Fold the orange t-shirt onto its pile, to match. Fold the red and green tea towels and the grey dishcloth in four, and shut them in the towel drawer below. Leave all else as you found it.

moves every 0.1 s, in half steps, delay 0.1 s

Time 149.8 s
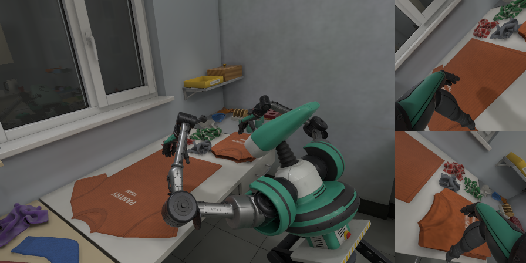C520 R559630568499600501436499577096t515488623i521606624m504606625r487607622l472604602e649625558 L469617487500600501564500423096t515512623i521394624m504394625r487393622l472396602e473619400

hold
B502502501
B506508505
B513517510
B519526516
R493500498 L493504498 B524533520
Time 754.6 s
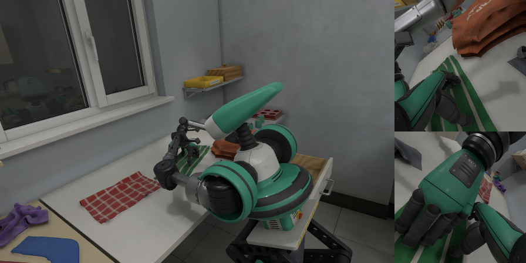C520 R455662578493600503451499413085t515497624i521597625m504596625r487597622l472597606e539627561 L479662568500600502457502410085t515503624i521403625m504403625r487403622l473404607e457624463

hold
Rt502502501
Lt502497501m500500501
hold
Rt501500500i500501500r500497500l500497501 Lt501498500m500501500r500504500l500502501
Rt501508501i500497500m500497500r500495500l500496502 Lt501490501i500504501m500503500r500505500l500503501
Rt501519501i500491501m500494500 Lt501480501i500510501m500506500
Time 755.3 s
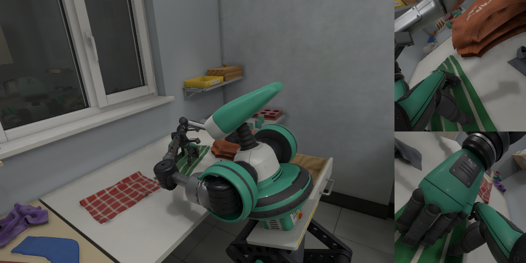C520 R455662578493600503451499413084t515497625i521597626m504596625r487595622l473595607e539627561 L479662568501600502457502410084t515503624i521404626m504404625r487405622l473405607e457624463

Rt501531500i499485501m500491500 Lt502468499i500516501m500509500r500503500
Rt502531499i499485501m500492500r500498500l500498501 Lt502469498i500515500m500509500r500502500l500501501
Rt502525496i500488499m500493499r500496500l500496501 L498512501t502475496i500514499m500509499r500506500l500505502
Rt503524492i500483496m500485498r500491500l500492501 Lt501484495i500515497m500514498r500510500l500511501
R498510501t501513495i500484497m500483499r500487500l500488501 L497510499t500495498m500513499r500515500l500515501
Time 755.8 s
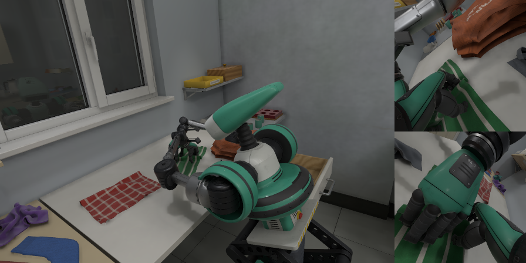C520 R455662578493600502451499413038t516529624i521579626m504585625r487589622l473590609e539627561 L479662568501600502457502410034t516468623i520420626m504416625r487412622l473410609e456624463

Rt500504498i500490498m500488499r500490500l500492500 Lt500502500i500508499m500508500r500510500l500509500
R501506502502500499500t499487504i500504501m500501501r500498500l500499500 Lt499514503i500496501m500498501r500502500l499500500
Rt499480504i500509501m500506501r500499500l499500500 Lt499518503i501493501l500497500
Rt499476504i501515502m500511502r500504500l500504500 Lt499520502i501488501m500492501r500494500l500494499
R501506502t499478502i501514501m500508501 Lt500517501i501488501m500492501
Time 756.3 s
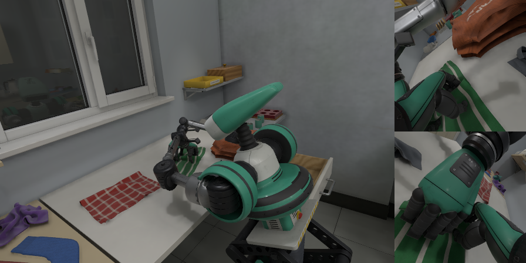C520 R455662577493600502451499413033t516527623i520573624m504576625r487579622l472582609e539627561 L479662568501600502457502410037t515476623i521426624m504423625r487421622l472419610e456624463

Rt500481501i501511501 Lt500515501i500490501
Rt500485500i500507500 Lt500511500i500493500m500496500
Lt500508500i500495500
Ri500502500
Rt501506500i500498500m500498499r500496500l500496500 Lt501495500i500501500m500501500r500504500l500504500
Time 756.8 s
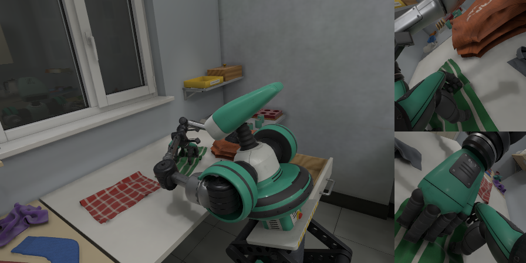C520 R455662577493600503451499413065t515504624i521586625m504583626r487583622l473585609e539627561 L479662568501600502457502410064t514494624i521415625m504415625r487418622l472416609e456624463

Rt501519499i500492500m500496499 Lt501486500i500506500m500503500
Rt502530497i500487499m500493499 Lt502477499i500510500m500506500
Rt502530495i500485499m500492499r500498500l500498500 Lt502475497i500512499m500507499
Rt501517497i500489499m500492499r500494500l500494500 Lt501484497i500509499m500506499r500503500l500503500
Rt500504500m500493500r500491500l500491500 Lt500495499i500507500m500506500r500507500l500507500
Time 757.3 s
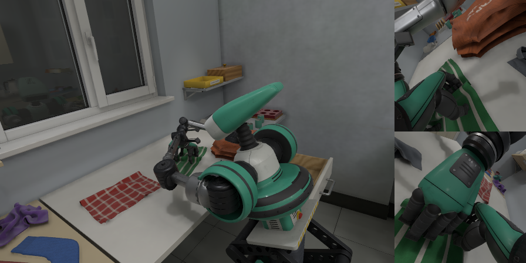C520 R455662578493600503451499413025t516534621i521573625m504575624r487578622l473580609e539627561 L479662568501600502457502410033t516471623i521425625m504421625r487421622l472419609e456624463

Rt499496502m500495500r500490500l500490500 Lt499503501r500508500l500508500
Rt499494502m500496501r500492500l500493500 Lt499505502i500502501
Rt499494502r500495500l500495500 Lt499513502i500495500m500499500r500496500l500495500
Rt500495502i500500501r500497500l500497500 Lt499517501i501488500m500492500r500489500l501491500
Rt500495501m500499500r500498500l500497500 Lt500517501i501486500r500489500
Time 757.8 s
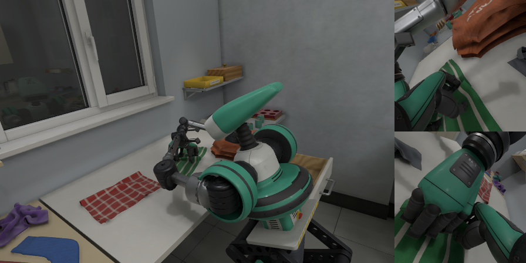C520 R455662577493600502451499413023t515531623i521569624m504568625r487566622l473568609e539627561 L479662568501600502457503410035t515476624i521427625m504425625r487426622l472424609e456624463

Rt500496501m500499500r500498500 Lt500515500i501488500
Rm500499500r500498500l500498500 Lt501511500i500492500l500497500
Rt500497501 Lt501508500
Lm500500501l499497500
Li500498501
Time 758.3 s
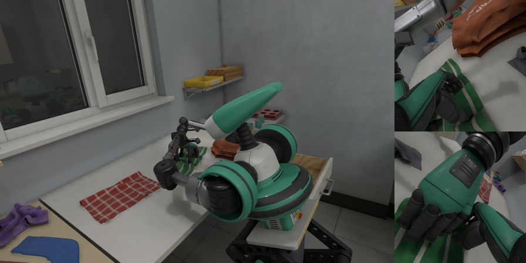C520 R455662577493600503451499413025t516528624i521569625m504567625r487563622l473565609e539627561 L479662568501600502457502410063t515493624i521414625m504417625r487418622l473416609e457624463

Lt501501501i500499501
Lt501499501i501500501
Lt501498501i501501500m499501500
Lt501497500
Lt501497500i500502500
Lt501496500i500502500m500501500
Lt501496500i500503500
Lt501495500
Lt501495500i500503500m500501500
Li500503500
Lt500496500i500504500
hold
Rt500501500i500498500m500498500 Lt500498500i500501500r500503500l500504500
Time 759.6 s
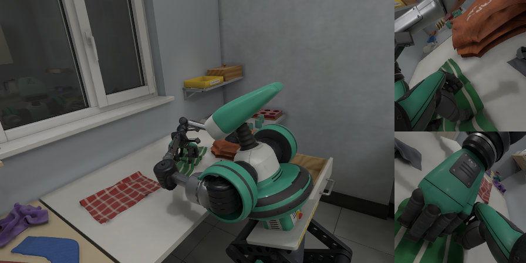C520 R455662577493600503451499413025t515528624i521569625m504566625r487563622l473565609e539627561 L479662568501600502457502410056t515488625i521418625m504418625r487418622l472415609e456624463

R501510504t500506499i500496500m500497500 Lt500491499i500504499m500503499r500506500l500506500
Rt500509498i500494499m500497499r500499500l499499500 Lt501484498i500508499m500505499
Rm500497499r500498500l499498500 Lt501482497i500509499m501506499r500504500l500504500
Rt500503500m500498500 L498510501t501483497i500510499m501507499r500504500l500504500
Rt500498501i500500501r500498500l500498500 Lt500492499i500508500m500506500r500506500l500506500
R501510502t500496501 Lt500498500m500505500r500506500l500506500
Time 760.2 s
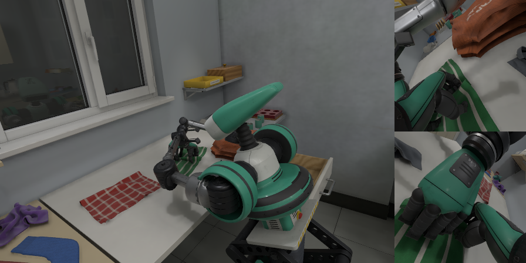C520 R455662578493600502451498413012t516536622i521564624m504562624r487561622l472563609e539627561 L479662568501600502457502410027t516469621i521427624m504426624r487425622l472423609e456624463

Rr500498500l500498500 L497510499t500503502r500506500l500506500
Rt500497501l500498500 Lm500503500r500505500l500505500
Rt500497501 Lt500504502m500502501
Rr500499500 Lt500499500i500504500m500503500r500503500l500503500
Rt500497501 L497512499
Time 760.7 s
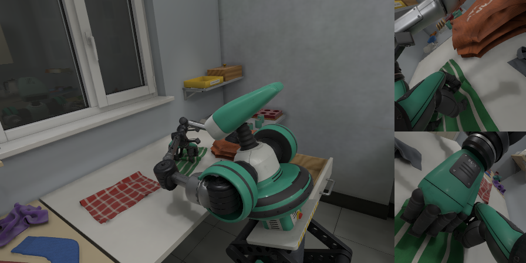C520 R455662577492600502451498413014t515533623i520564625m504562625r487559622l472561609e539627561 L479662568501600502457503410023t516469623i521430624m504431625r487433622l472431609e457624463

Lt500494498i500506499m500504499r500502500l500502500
Rt500496501m500501501r500503500l500503500 L497510499t501491498i500507499m500504500r500502500l500502500
R501510504t500498501r500502500l500502500 Lt502484495i500510498m500506499
R501510504499500498500t500503500i500498500m500499500r500499500l500499500 L497510499500498500500t502483494i500511498m500506499r500502500l500502500
Rt501511497i500494499m500497499r500498500l500498500 Lt501485494i500510498m500507499r500503500l500503500
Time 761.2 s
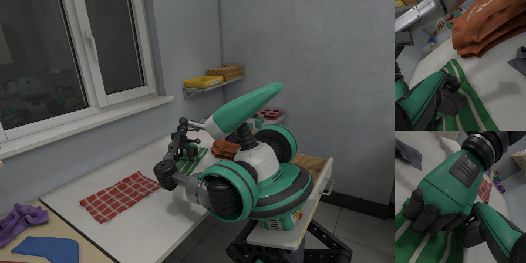C520 R455662577493600502451498413015t515533623i520564625m504563625r487561622l472563609e539627561 L479663568501600502457503410005t517458620i521439623m504437624r487436622l472434609e456624463

R501510502498500501500t502519493i500489497m500494498r500498500l500498500 L497510499500500500500i499509498m500506499r500504500l500504500
Rt503523490i500487495m500493497r500498500l500498500 Lt501487494i499510497m500506498r500504500l501504500
Rt502520492i500488496m500493498 L498510501500500500500t501486494i499511497m500506498r500504500l501504500
R499508503497500499500t502518492 Lt502485493
Rr500499500l500499500 L496510500500500500500i500512496m501506498
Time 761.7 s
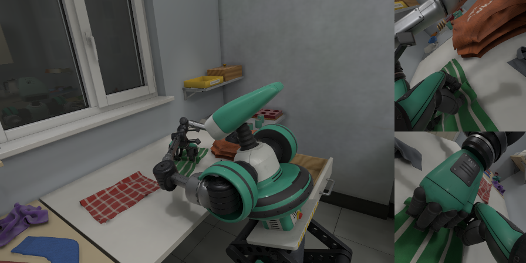C520 R455662578492600501451497413001t517543621i521559624m504559624r487557622l473559609e539627561 L479662568502600504457504410001t516456620i520441624m504441624r487442622l473440609e456624462

R499510503498500501500t502519491i499487495m501492497r500498500l500498500 L496512500500500500500t502484493m501507498r500502500l500502500
R499510503498500501500 L497510499502500499500t502483493
Li499513496
Rr500499500l500499500 L498512501r500501500l500501500
Lt502483492i499514495m500508497r500501500
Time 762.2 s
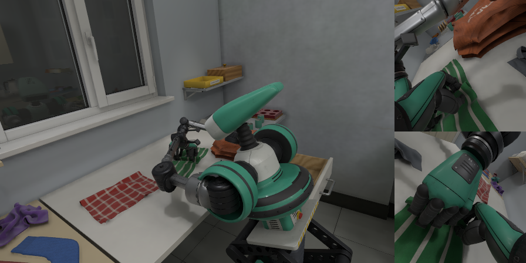C520 R455663578491600499451495413001t517543621i520559624m505558624r487555622l473557609e539627560 L479662567502600506457506410000t517456621i521441625m505441625r487444622l473442609e455625462

Ri500486495 L498512501t502482492r500502500l500501500
L498510501m500508497l500501500
Li500514495m500508497
Rt501520491 Ll500501500
Lt502481491
Rm500492497l500499500 Lm501509496l500501500
Rr500499500 Li498515494r500501500
hold
R501508502t501520490i499485495 L500508500
R501500502 L498500501
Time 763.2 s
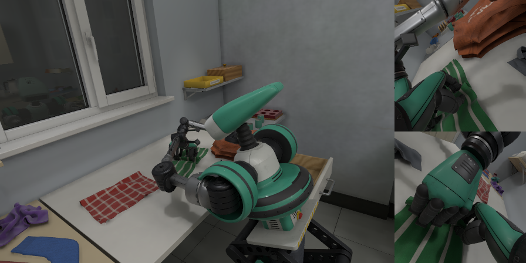C520 R455662578491600499451495413000t517543622i521559625m505558625r487554622l473556609e539627561 L479662567502600506457506410000t516456621i520441625m504442625r487447622l473445609e455625462

R499488503m500492497 L498490501497500499500
R498474501t501521490m500492497r500499500l500499500 L498474501
R499460498500502500500i499485494m500492497 L500460500
R501450497 L502452499498500501500
R502448499t502522490i500484494r500499500l500499500 L504448499
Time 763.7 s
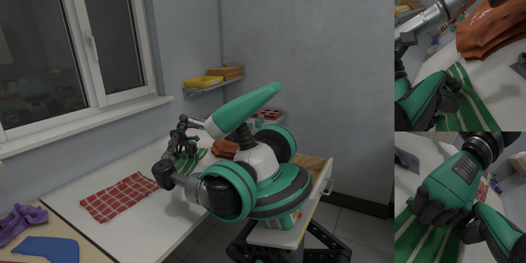C520 R455655578492600500451495413000t517543622i520559625m504557625r487553622l473555609e538624561 L479655568503600504457505410000t516456621i520441625m504443625r487447622l473445609e455622463

R502448499 L502448499
R502448499m500492497 L501450497500502500500
R502448499499502498500t501522489 L501448497e503466503
R504448499r500499500l500499500 L503448497e502456499
R506448498500504500500t501523489m501491496 L505446496501502502500e502456499
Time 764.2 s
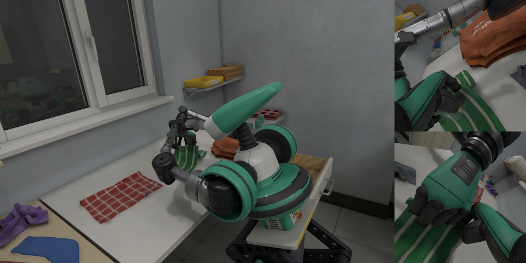C520 R456641578492600499450495414000t518543622i522559626m503557625r487552622l473554609e536617560 L479642567502600504456504410000t516456621i520441625m504443625r487447622l473445609e456613463

R507448495500504500500 L504448494501504502500e504462499
R507448497500504500500i498483493 L506448493e505460496
R507446495500504500500 L506446493500504500500e507456497
R509450495500504500500 L507448491500504500500e507456497
R509450495500504500500 L507450491501504502500e507458495
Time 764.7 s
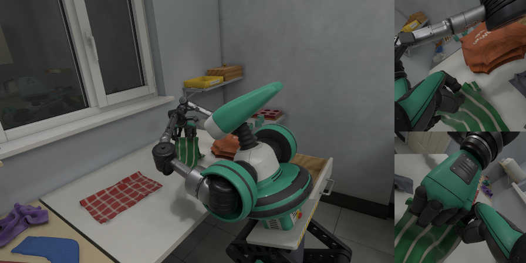C520 R458628577492600500447495415000t517544622i521559626m504556625r487551622l473553609e537611560 L481628565501600504453504412000t516456621i520441625m504443625r487447622l473445609e458603463

R509450496500504500500 L507448491501504502500e509458495
R510452494500506500500 L509450490500506500500e512456493
R512452493500506500500 L511450489500506500500e513460495
R516450492500506500500 L512450487e510462492
R517452489502506499500e503492503 L515454483498504501500e510468494
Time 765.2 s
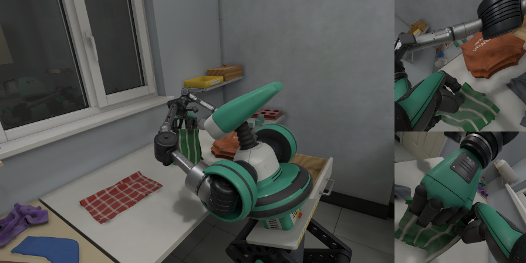C520 R461615575492600500443495418000t517544622i521560626m504556625r487551622l473553609e539606560 L483616563501600504450504414000t516456621i520441625m504443625r487447622l473445609e460592461

R519452488503506501500e518486508 L515450483501506502500e513466491
R520454486502508499500e523482510 L517452483501508502500e512468493
R522454490502508499500 L516454481499506503500
R519460488500506500500 L517460483498506501500
R515468490500506500500 L512466487
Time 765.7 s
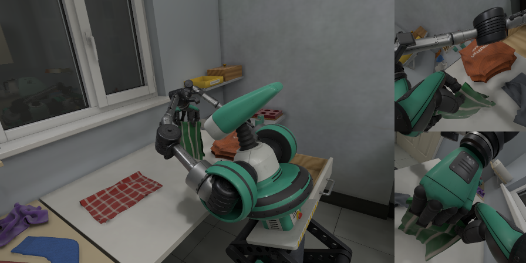C520 R466604573492600502438497422000t517544622i521559626m504556625r487551622l473553609e543602562 L487604558499600504445503417000t516456621i520441625m504443625r487447622l473445609e463585460

R512476491 L509476490500504500500
R507486495500502500500 L505486492
R504492499
L502498499
hold
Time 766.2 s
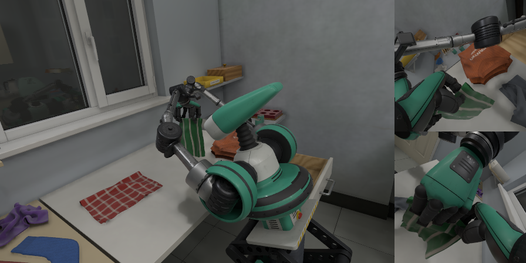C520 R468600571492600502436497423000t517544622i521559626m504556625r487551622l473553609e545601562 L489601557499600504443503418000t516456621i520441625m504443625r487447622l473445609e464583459

hold
hold
hold
hold
hold
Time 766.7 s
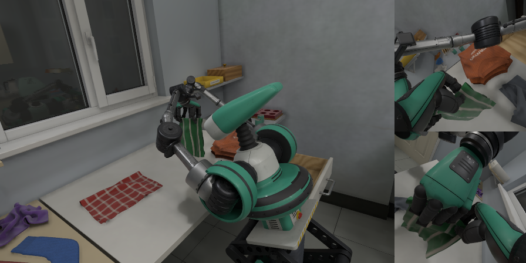C520 R468600571492600502436497423000t517544622i521559626m504556625r487551622l473553609e544601562 L489601557499600504443503418000t516456621i520441625m504443625r487447622l473445609e464583459

hold
hold
hold
hold
hold
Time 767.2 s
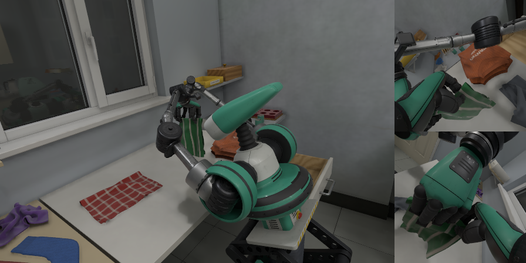C520 R468600572492600502436497423000t517544622i521559626m504556625r487551622l473553609e544601562 L489601557499600504443503418000t516456621i520441625m504443625r487447622l473445609e464583459

hold
hold
hold
hold
hold
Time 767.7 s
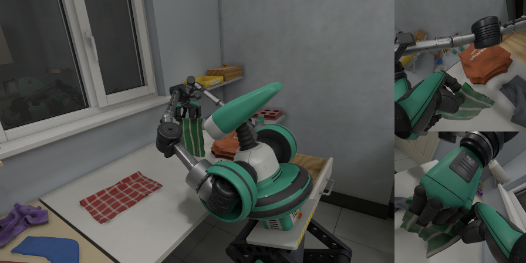C520 R467600572492600502436497423000t517544622i521559626m504556625r487551622l473553609e544601562 L489601557499600504443503418000t516456621i520441625m504443625r487447622l473445609e464583459

hold
hold
hold
hold
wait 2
B495500500
